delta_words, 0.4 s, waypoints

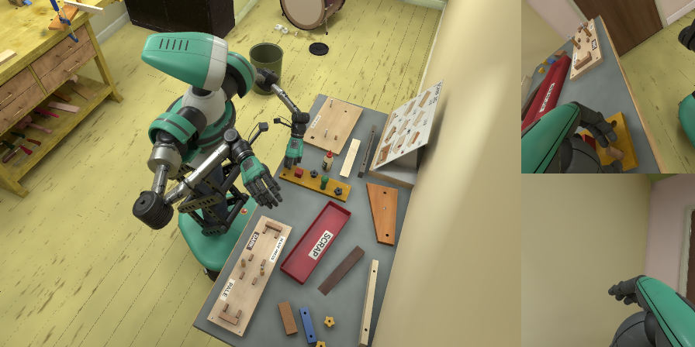R 52 894 585, 65 57 -50, -5 -63 -78, 96, tips 15 -12 123, 21 106 124, 4 106 125, -13 107 122, -28 104 102. L 136 1330 1041, -1 100 0, 25 0 97, 24, tips 15 -27 124, 24 -66 126, 6 -67 125, -10 -40 66, -22 -39 59. Base. Camera 1375, 0 81 59, 100 0 0

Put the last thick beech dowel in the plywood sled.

R right 0 L right 0 tipaway 0 close 10t500496500i500507500m500505500r500500500l500500500
